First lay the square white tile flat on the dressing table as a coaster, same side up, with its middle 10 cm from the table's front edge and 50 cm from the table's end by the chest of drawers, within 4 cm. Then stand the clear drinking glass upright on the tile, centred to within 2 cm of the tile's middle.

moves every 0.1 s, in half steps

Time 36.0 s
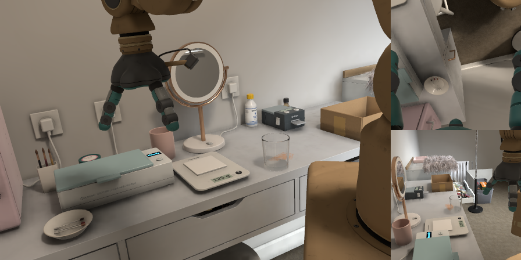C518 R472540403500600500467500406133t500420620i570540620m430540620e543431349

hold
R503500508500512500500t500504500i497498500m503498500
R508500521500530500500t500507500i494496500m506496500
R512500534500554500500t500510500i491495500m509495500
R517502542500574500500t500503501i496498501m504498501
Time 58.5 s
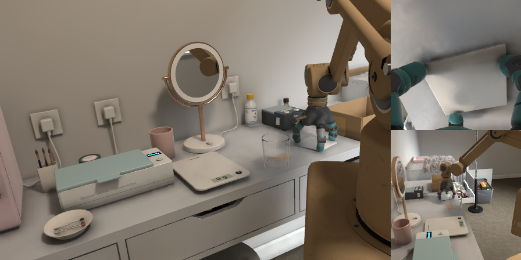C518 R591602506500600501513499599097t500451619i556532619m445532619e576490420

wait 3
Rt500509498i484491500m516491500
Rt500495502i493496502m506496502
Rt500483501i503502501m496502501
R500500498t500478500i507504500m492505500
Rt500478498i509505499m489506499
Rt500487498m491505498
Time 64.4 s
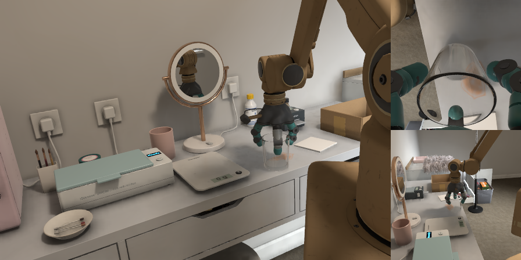C518 R550588476500600500513500599075t500454620i543525620m459524620e556463406

Rt500499500i495497500m501500500
Rt500503499i497498499m503498499
Rt500508498i493496498m508496498
Rt500512497i488493496m513492496
Rt500512497i487492496m513492496
Rm513492496
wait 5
R500496498
hold
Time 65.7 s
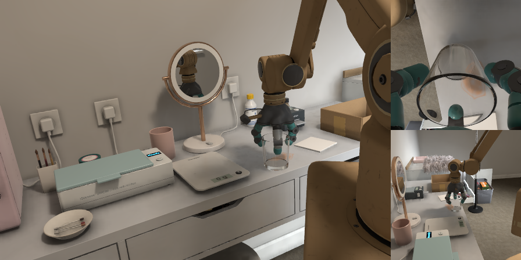C518 R550588476500600500513500599071t500455619i541524619m460523619e556463406

hold
hold
R502486502
R505470505
R513458510
R522452517
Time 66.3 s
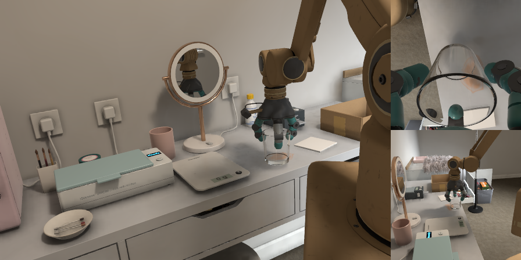C518 R551583477500600500513500599071t500455619i541524619m460523619e557460404

R539454531
R553460545
R568472556
R575482563
R581490568
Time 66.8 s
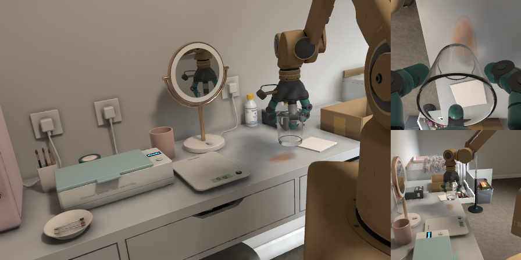C518 R566575489500600500513500599071t500455619i541524619m461523619e564461405

R583498568i488492497m512491496
R581506568m512491496
R575514563m512491496
R564524554m512491496
R551532542m512491496
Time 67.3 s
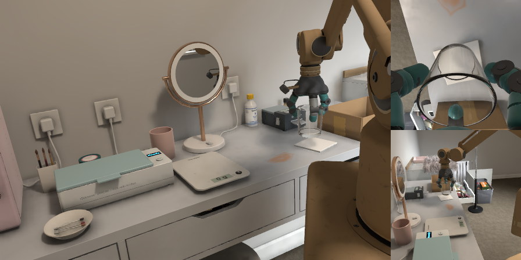C518 R586577506500600500513500599071t500455619i541524619m460523619e573474413

R537538531m512491496
R522538519m512491496
R509530509m512491496
R504520502m512491496
Rm512491496
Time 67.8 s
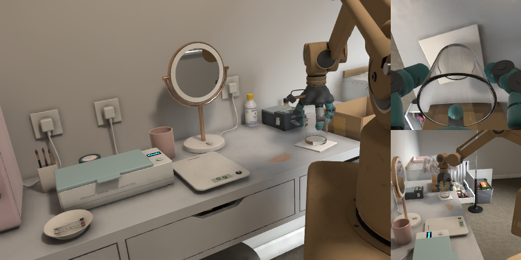C518 R591586511500600500513500599071t500455619i541524620m460523619e576484418

R500502500m512491496
Rm512491496
Rm512491496
R500498498t500508498i491494497m509493497
Rt500503499i497498499m503498499
Rt500499500i501500500m499500500
hold
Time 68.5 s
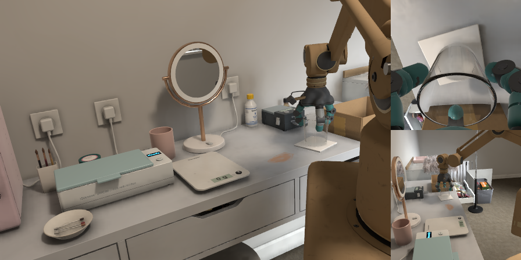C518 R591587511500600500513500599074t500453619i542524620m459524619e576484418

Rt500499500
Rt500499500i501500500m499500500
Rt500497500i502501500m498501500
Rt500493500i506504500m493504500
Rt500490500i509505500m491505500
Rt500488500i510506500m490506500
Rt500488500i510506500m490506500
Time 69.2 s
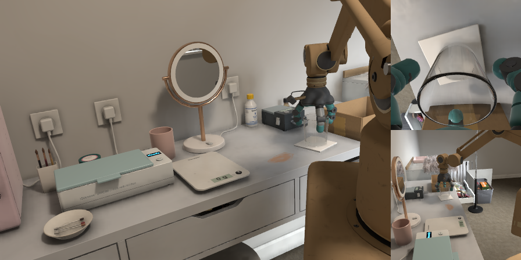C518 R591587511500600500513500599096t500442619i551530620m450529620e576484418

Rt500490500i508505500m491505500
Ri505503500
hold
hold
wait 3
R500496500
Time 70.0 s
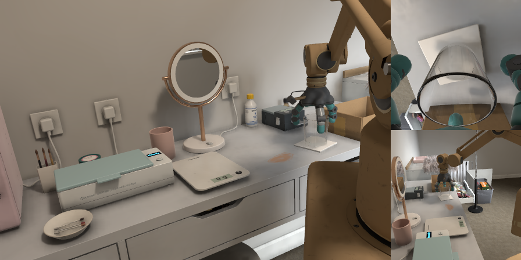C518 R591587511500600500513500599111t500434619i557533620m443533620e576484418

R500486500
R500472500
R500452498
R500436498
R499422494
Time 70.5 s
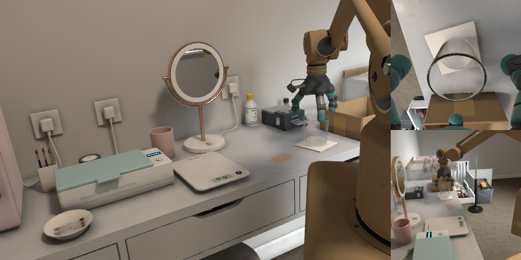C518 R591575510500600500513500599111t500434619i557533620m443533620e576479415

R498412486
R494414467
R490422444
R489442426
R486458414
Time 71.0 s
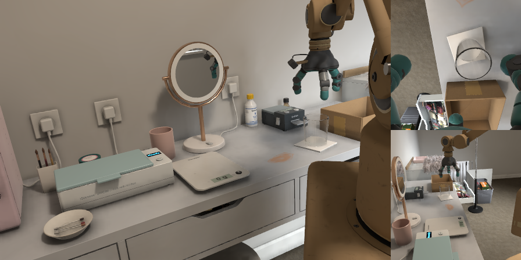C518 R589556497500600501513499599111t500434619i557533620m443533620e574460403

R486472416
R487480426
R491484441
R493488457
R497494475
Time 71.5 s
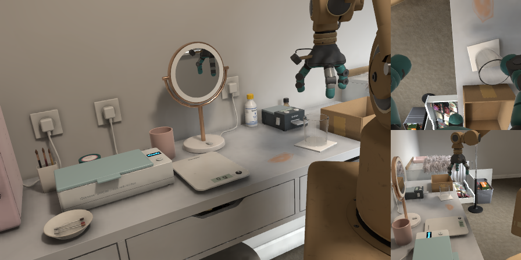C518 R587552481500600501513499599111t500434619i557533620m443533620e571447390

hold
hold
hold
hold
hold
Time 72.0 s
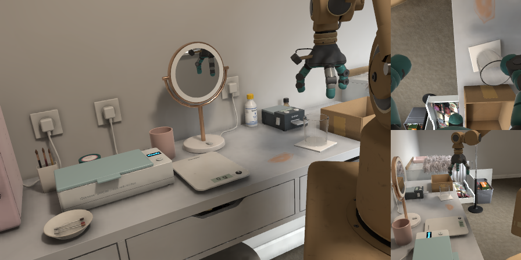C518 R587552481500600500513500599111t500434619i557533620m443533620e571447390

hold
hold
hold
hold
hold
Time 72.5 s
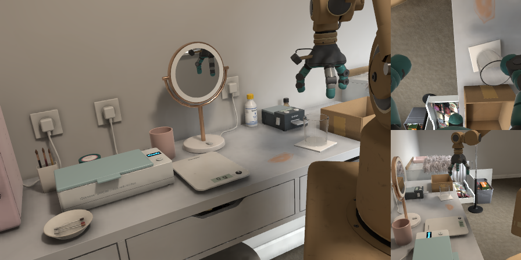C518 R587552481500600500513500599111t500434619i557533620m443533620e571447390

done
